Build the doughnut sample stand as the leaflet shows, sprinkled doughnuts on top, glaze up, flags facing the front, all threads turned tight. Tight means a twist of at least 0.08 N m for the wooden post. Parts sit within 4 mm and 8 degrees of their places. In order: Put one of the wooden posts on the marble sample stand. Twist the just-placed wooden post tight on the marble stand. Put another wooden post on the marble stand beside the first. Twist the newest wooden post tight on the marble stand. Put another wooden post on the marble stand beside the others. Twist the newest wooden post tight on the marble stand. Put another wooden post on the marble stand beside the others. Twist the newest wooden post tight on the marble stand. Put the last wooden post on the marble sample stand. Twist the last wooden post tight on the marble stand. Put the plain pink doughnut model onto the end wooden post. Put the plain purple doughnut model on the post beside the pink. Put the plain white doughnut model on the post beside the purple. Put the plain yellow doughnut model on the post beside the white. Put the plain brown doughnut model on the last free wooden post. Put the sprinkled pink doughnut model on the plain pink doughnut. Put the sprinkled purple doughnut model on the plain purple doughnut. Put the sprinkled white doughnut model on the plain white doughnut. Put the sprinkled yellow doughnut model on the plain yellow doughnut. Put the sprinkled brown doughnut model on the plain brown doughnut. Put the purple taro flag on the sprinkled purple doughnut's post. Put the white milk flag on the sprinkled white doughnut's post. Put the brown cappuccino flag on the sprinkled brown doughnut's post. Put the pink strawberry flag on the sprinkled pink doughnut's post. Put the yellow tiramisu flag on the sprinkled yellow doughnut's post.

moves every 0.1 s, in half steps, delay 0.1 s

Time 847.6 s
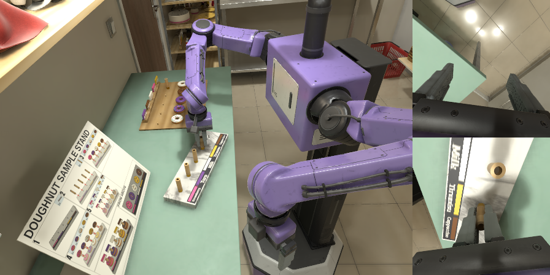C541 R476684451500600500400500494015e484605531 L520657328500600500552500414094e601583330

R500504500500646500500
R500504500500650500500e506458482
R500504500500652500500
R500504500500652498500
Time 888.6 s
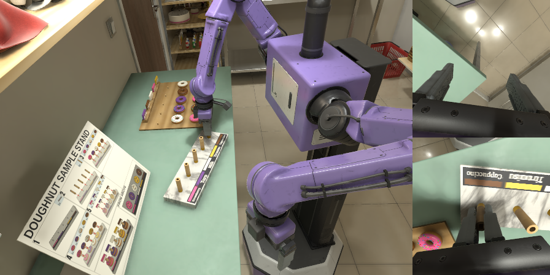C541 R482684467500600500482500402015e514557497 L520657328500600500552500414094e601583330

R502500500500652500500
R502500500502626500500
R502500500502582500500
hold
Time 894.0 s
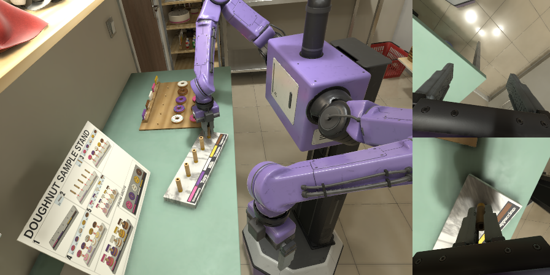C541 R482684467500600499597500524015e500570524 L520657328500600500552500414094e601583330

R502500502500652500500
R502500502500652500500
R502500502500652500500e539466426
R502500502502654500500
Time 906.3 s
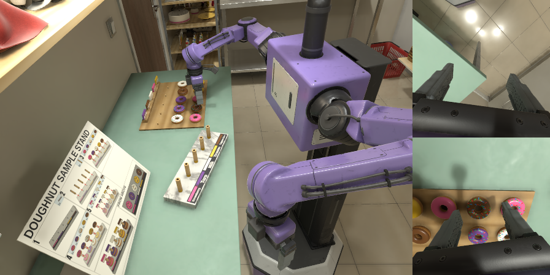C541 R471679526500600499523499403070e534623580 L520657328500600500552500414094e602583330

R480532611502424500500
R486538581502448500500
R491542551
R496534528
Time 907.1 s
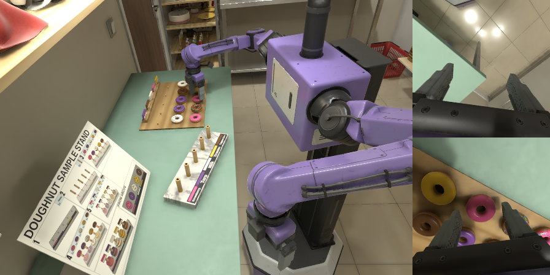C541 R468688545500600500560500420070e544636579 L520657328500600500552500414094e602583330

R498514500502498500500
R498526500
R498536500
R500536500
R500526500
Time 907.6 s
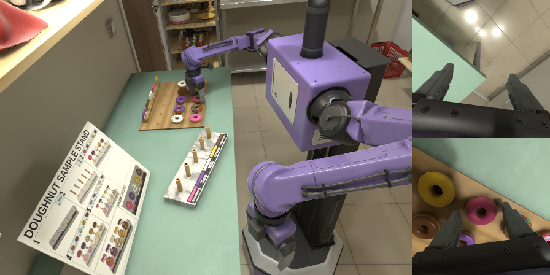C541 R468691545500600500561500421070e544636579 L520657328500600500552500414094e601583330

hold
hold
R500500500500500500479
hold
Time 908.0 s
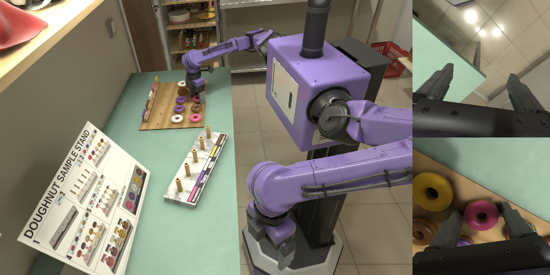C541 R468694545500600500561500421070e544636579 L520657328500600500552500414094e601583330

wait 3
R500500500500500500492
hold
hold
R500476500
R501452496
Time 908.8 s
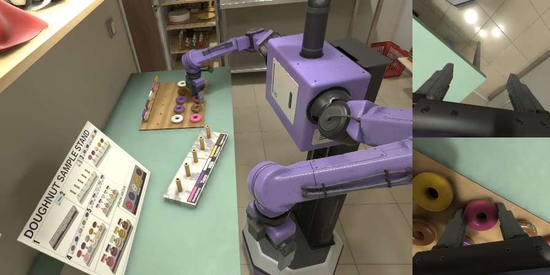C541 R468694545500600500561500421055e544636579 L520657328500600500552500414094e601583330

R500424473500502500500
R498416445500504500500
R495428407500504500500
R494450380500506500500
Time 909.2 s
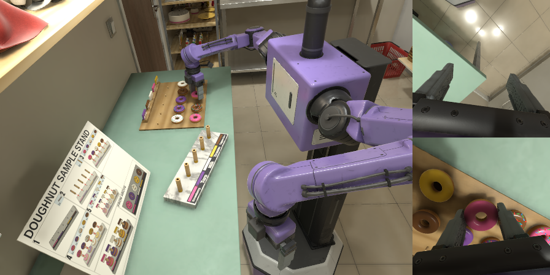C541 R468685542500600500560500420055e542633580 L520657328500600500552500414094e601583330

R493468362500506500500
R492478356498508500500
R494480354498508500500
R494482354498508500500
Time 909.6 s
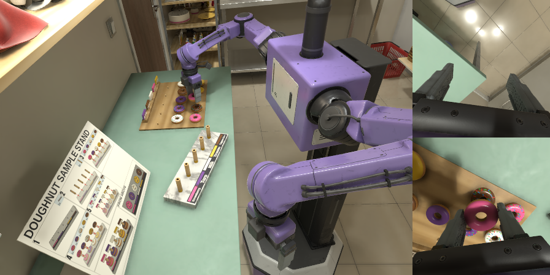C541 R466678522500600501557501418055e528614578 L520657328500600500552500414094e601583330

R494484354498508500500
R493484352496508501500e403414397
R493486352496508501500e412428391
R495486349496508501500e419444385
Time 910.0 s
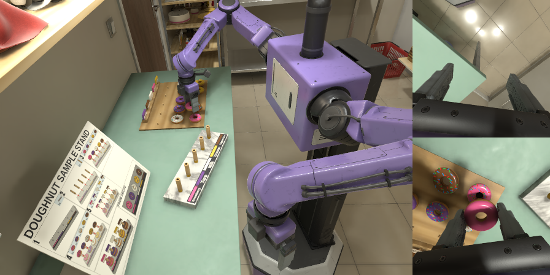C541 R465675500500600502553502416055e511595564 L520657328500600500552500414094e601583330

R493488352e426454379
R493488350498506500500e433464376
R493488350498506500500e442472372
R493488350498508500500e450480370
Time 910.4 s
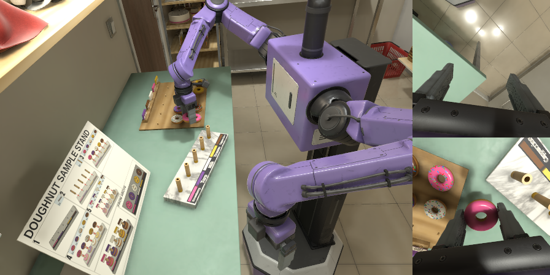C541 R463673476500600501550501414055e498587545 L520657328500600500552500414094e602583330

R493488350496508501500e460488370
R493488350496508501500e467496370
R493490352496508501500e474504368
R491492352498508500500e482510367
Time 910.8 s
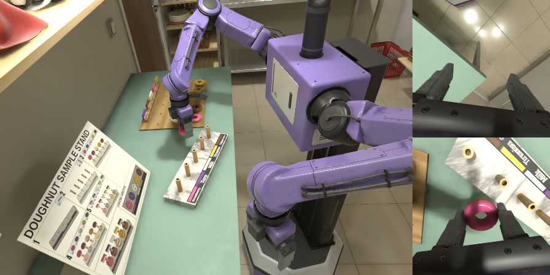C541 R462671453500600501547501412055e490584525 L520657328500600500552500414094e601583330

R491492352498508500500e490518367
R491492350498508500500e496526366
R491492350498508502500e505534366
R491494352498508502500
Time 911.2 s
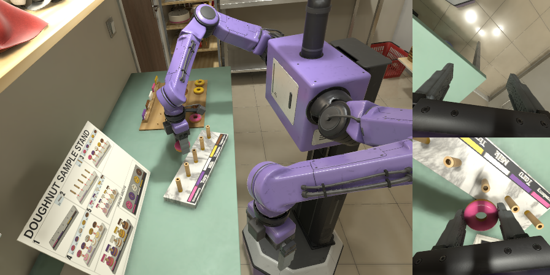C541 R460670430501600501543501410055e487586503 L520657328500600500552500414094e602583330

R493498358497508503500
R493502370
R494516403497504503500
R494526438
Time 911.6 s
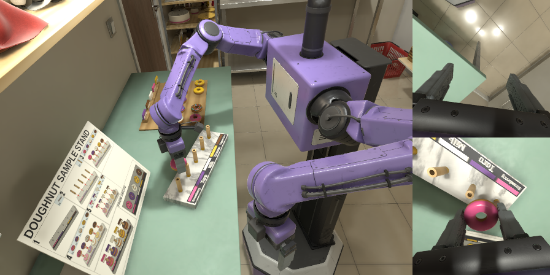C541 R459670408501600501539501408055e490593482 L520657328500600500552500414094e601583330

R495526470
hold
hold
hold
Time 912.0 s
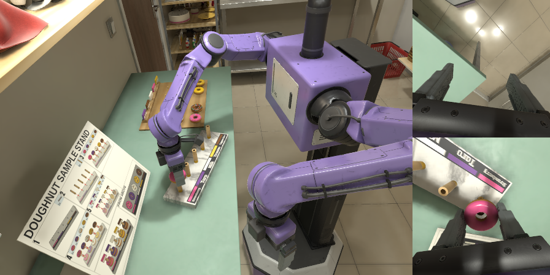C541 R458673400500600500538500408055e492598474 L520657328500600500552500414094e601583330

hold
R497510503
R495520503
R495528503
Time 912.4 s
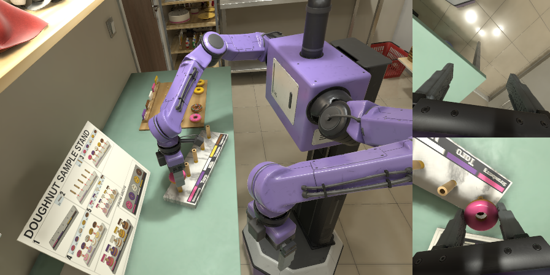C541 R458674400499600500538500408055e492598474 L520657328500600500552500414094e601583330

R497532503e493522497
R498540500e493528497
R500550500
R500556500
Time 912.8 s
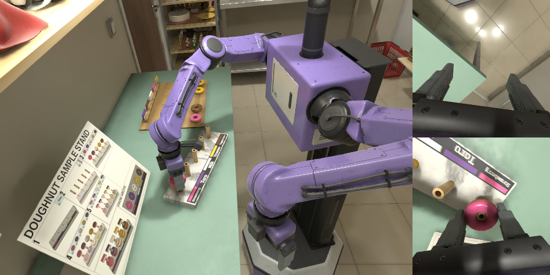C541 R457680400500600500538500407055e491601474 L520657328500600500552500414094e601583330

R500558502
R500548502
R500536500
R500520500
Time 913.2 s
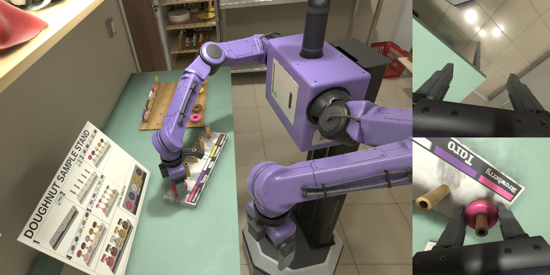C541 R458688400500600500538500408055e491606473 L520657328500600500552500414094e602583330

hold
hold
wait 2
R500500500500500500511
hold
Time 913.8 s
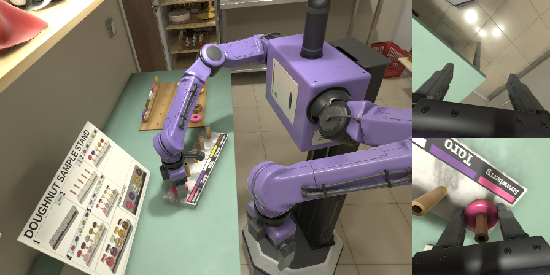C541 R457690400499600500538500408055e491607472 L520657328500600500552500414094e602583330

hold
hold
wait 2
R500478502
R500452502
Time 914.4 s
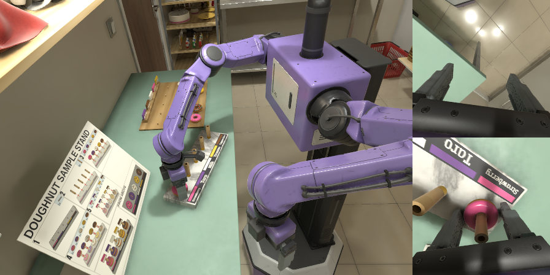C541 R457690400499600500538500407066e491608472 L520657328500600500552500414094e602583330

R498412500
R499388506500500500504e502444520
R498394535
R494418573
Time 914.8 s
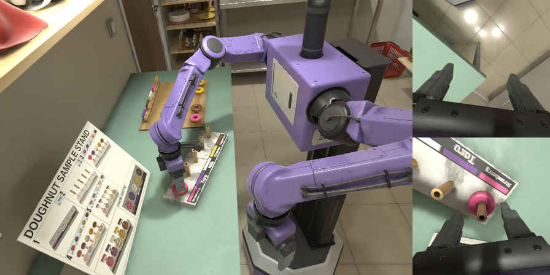C541 R457677400499600500538500408066e491601474 L520657328500600500552500414094e601583330

R490456609502496498500
R487486632e474450621
R487506642502494498500e476464629
R488514646e480474632
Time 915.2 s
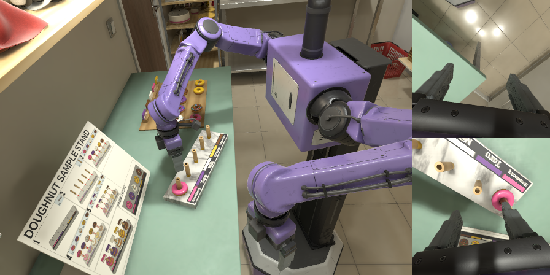C541 R456670416499600500539500408070e488591488 L520657328500600500552500414094e602583330

R488516646500496500500e490480629
R488516646502496500500e498486628
R488516646502494498500e506492626
R488516648502494498500e512498624
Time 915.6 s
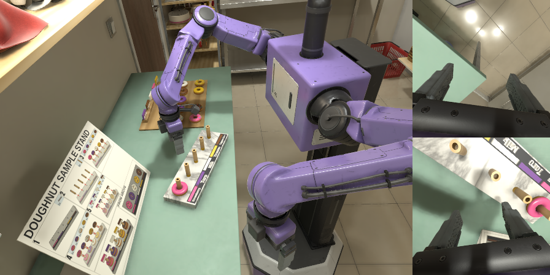C541 R454672439499600500542500409070e486587508 L520657328500600500552500414094e601583330

R488516648e518504625
R488518648502496500500e526510623
R488516646502496500500e531516620
R488518646502494500500
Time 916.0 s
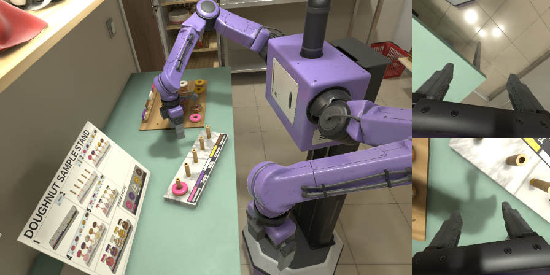C541 R453674462499600500544500410070e489587528 L520657328500600500552500414094e601583330

R488516646
R488518646502494500500
R488518646e554536605
R488518646502494500500
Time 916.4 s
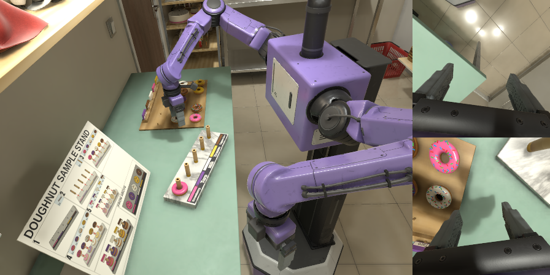C541 R451676484499600500547500412070e496590546 L520657328500600500552500414094e601583330

R488518648
R488516648502496498500
R488516648502496498500e567552577
R488518646502496500500
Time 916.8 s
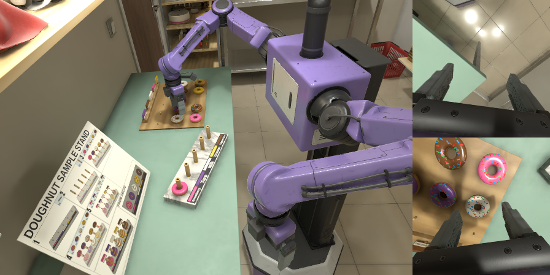C541 R449679507500600500549500413070e506597561 L520657328500600500552500414094e601583330

R488518648502494500500
R488518646
R489520640502494500500
R490524627
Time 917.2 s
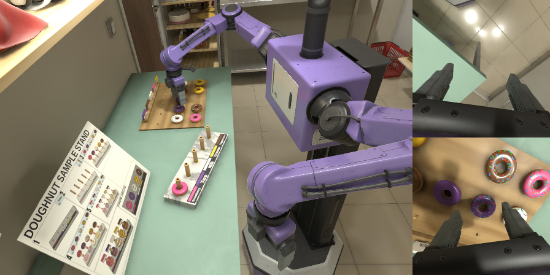C541 R448681530500600500551500414070e517605571 L520657328500600500552500414094e602583330

R493532594
R496538562
R497532531
hold
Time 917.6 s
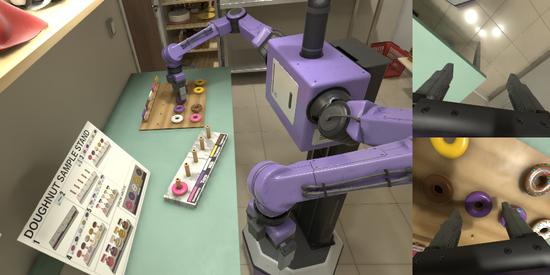C541 R447686544500600500553500415070e522611575 L520657328500600500552500414094e602583331

hold
hold
hold
R502514500
R502528498
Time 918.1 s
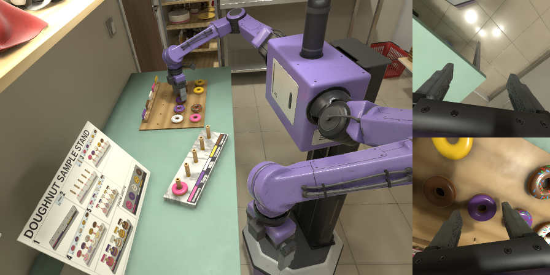C541 R447687546500600500553500415070e522611575 L520657328500600500552500414094e602583331

R502540498
R502538498
R502528500
hold
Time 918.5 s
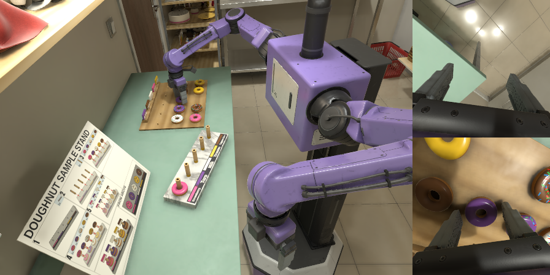C541 R447692545500600501553500415070e521611575 L520657328500600500552500414094e602583331

hold
R500500500500500500479
hold
hold
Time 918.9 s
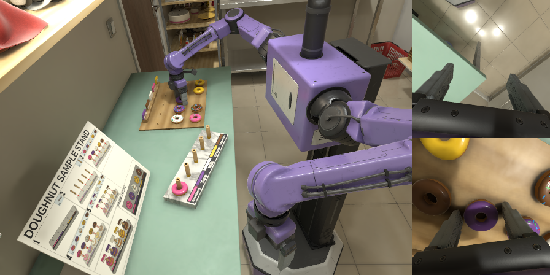C541 R447694545500600500553500415062e521611574 L520657328500600500552500414094e602583331

hold
hold
R500500500500500500491
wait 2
R500474500
R501448496
R506422470
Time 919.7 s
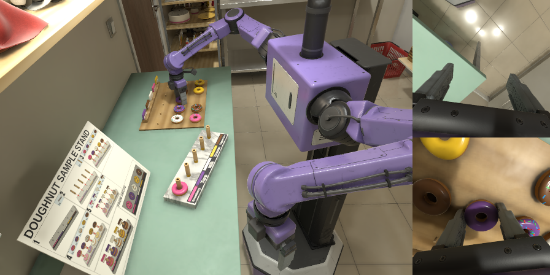C541 R447694545500600501553500415056e521611574 L520657328500600500552500414094e602583331

R510416436500502500500e500484498
R516432398500504498500e480470486
R518454371
R523474355500504498500
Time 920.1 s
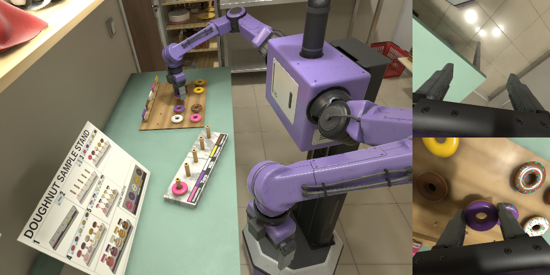C541 R448682538499600500552501414056e521609575 L520657328500600500552500414094e602583330

R523482349498506500500
R525484349498506500500e437444440
R525484347498506500500e433446431
R525484347498506498500e433448423
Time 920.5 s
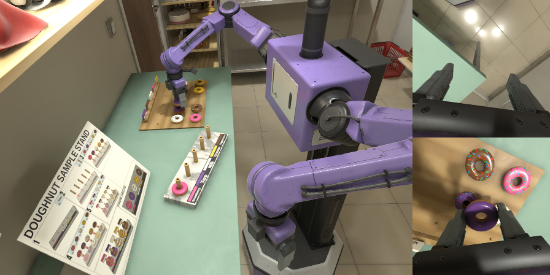C541 R451678515500600501549501413056e512600567 L520657328500600500552500414094e602583331

R522484345498506500500e433450411
R524486345498506500500e437452402
R525486347498506500500e439460395
R525486347e446462389
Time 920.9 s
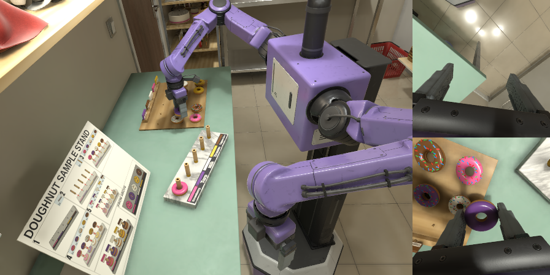C541 R454675491500600501546501411056e501592554 L520657328500600500552500414094e601583330

R525486347498506498500e451468384
R522486345498506500500e458472378
R522486345498506500500e464480375
R522486345498506500500e471486373
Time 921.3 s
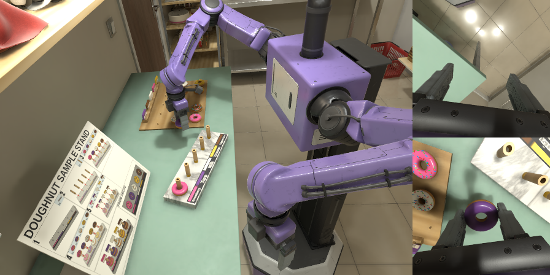C541 R457673467500600501543501410056e493586536 L520657328500600500552500414094e601583330

R524486345498506500500e479492371
R524486345498506500500e487498370
R523486347498506500500e495504370
R522488352498506500500e502510370
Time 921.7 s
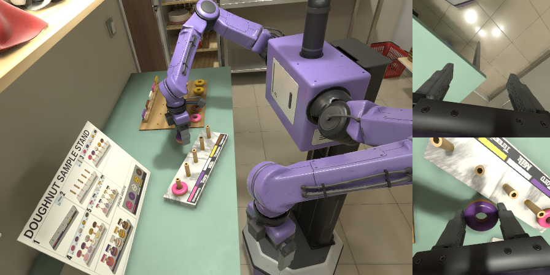C541 R461671443500600501540501409056e488584515 L520657328500600500552500414094e601583330

R519494365e506516382
R515508394496504501500e504522409
R509524432e501526440
R505524466
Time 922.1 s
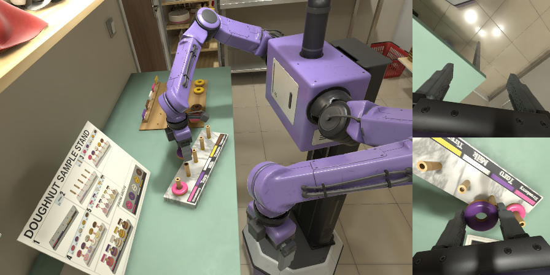C541 R464670421501600501538501407056e488586496 L520657328500600500552500414094e601583330

hold
R499506496
hold
hold
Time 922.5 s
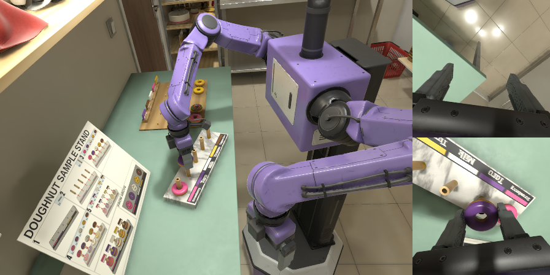C541 R464673417500600500537499407056e488589492 L520657328500600500552500414094e602583331

hold
R500510498
R500522498
R500530498
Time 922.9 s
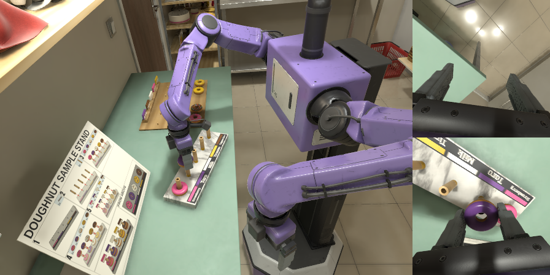C541 R464673417500600500537499407056e488589492 L520657328500600500552500414094e602583331

R498534500
R500540500
R500550500
R500558500e490532490
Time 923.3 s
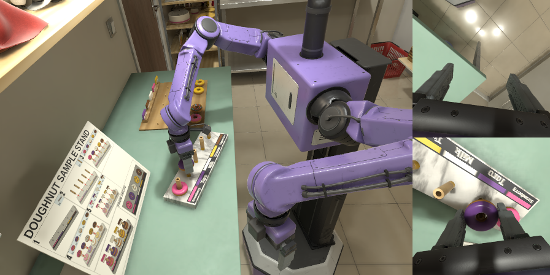C541 R464678417500600500537500407056e487591491 L520657328500600500552500414094e602583331

R500558500
R500550500
R500538500
R500522500
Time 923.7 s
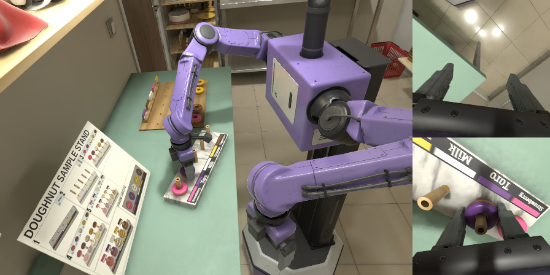C541 R464687417500600500537500407056e486596489 L520657328500600500552500414094e602583330

R500510500
hold
hold
hold
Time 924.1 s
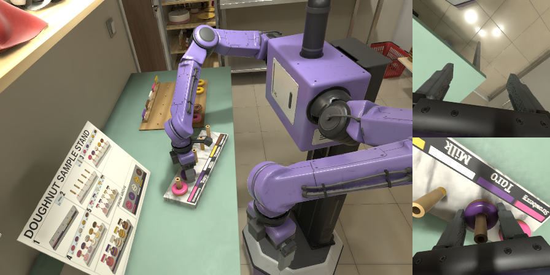C541 R464690417500600500537500407054e486597489 L520657328500600500552500414094e601583330

R500500500500500500511
hold
hold
hold
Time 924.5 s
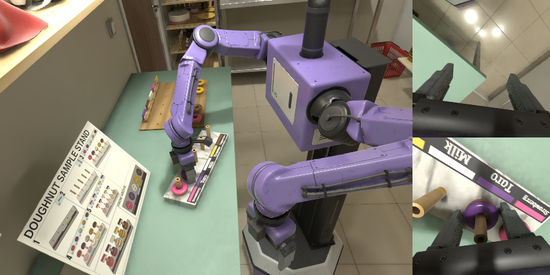C541 R464690417500600500537500407065e486597488 L520657328500600500552500414094e601583330

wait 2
R500474500
R500446500
R498406502e511454520
R498384511502500500504e513446530
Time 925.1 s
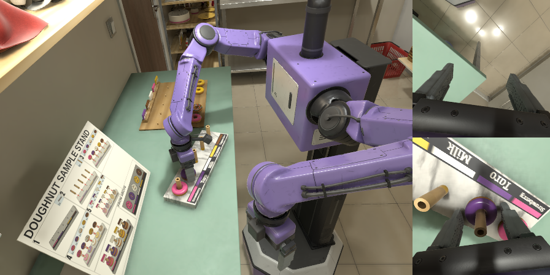C541 R464686416500600500537500407065e486596489 L520657328500600500552500414094e601583330

R496394546502496500500
R491424586502494500500
R485464622500492500500e499462615
R481490644500492500500e498478630
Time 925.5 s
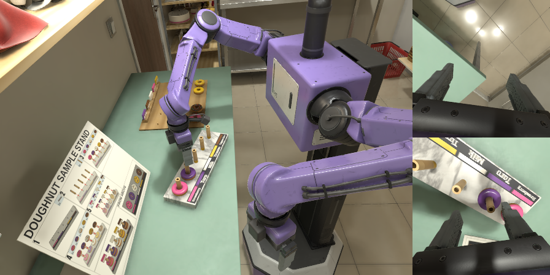C541 R463670424500600500539500408069e488587496 L520657328500600500552500414094e601583330

R481506654500492500500e502492635
R482512656502492498500e510502635
R481514654502490498500e518508633
R483516653502490498500e526514632
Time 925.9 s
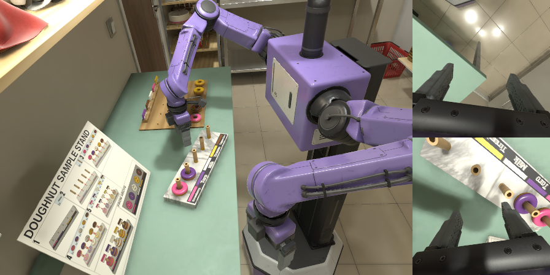C541 R460671447500600499543500410069e489584517 L520657328500600500552500414094e601583330

R481516654502490500500e533518630
R482516656502490500500e539528627
R482516656502490500500
R482514656502492500500
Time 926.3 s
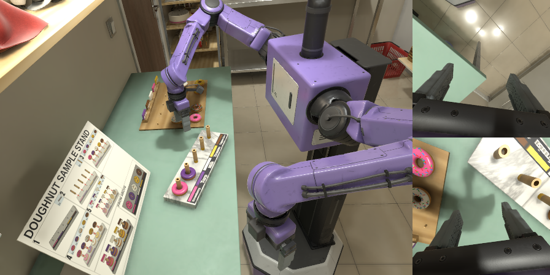C541 R458673471500600499548500412069e493587538 L520657328500600500552500414094e602583330

R482516656502492500500e562542613
R481514654502492500500e567550606
R481516654502490500500e570558599
R482516656502490500500e571560587
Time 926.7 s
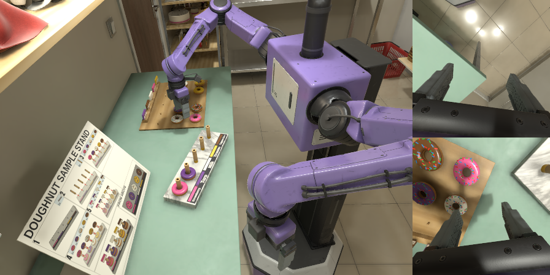C541 R455675495500600499552500415069e503593557 L520657328500600500552500414094e602583330

R482516656502490500500e573562578
R482516656502490500500e573564568
R482516656502490500500e570566558
R482518656502492500500e564566547
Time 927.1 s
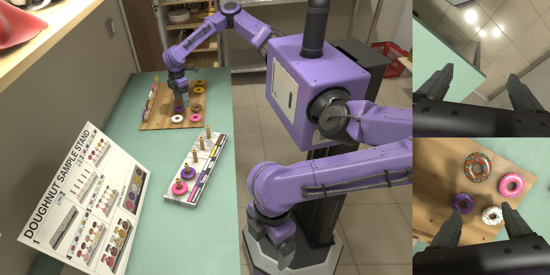C541 R452677519500600499557500418069e515603570 L520657328500600500552500414094e601583330

R482516656502492500500
R482516656502492500500
R482516656502490500500
R482516656502490500500
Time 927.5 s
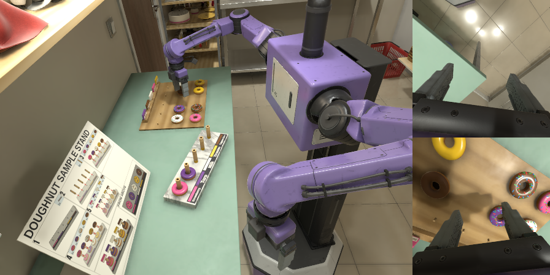C541 R450679543500600499560499420069e525613577 L520657328500600500552500414094e601583330

R482516656502490500500
R481516654502492500500
R482518650502492500500
R484520637502492500500
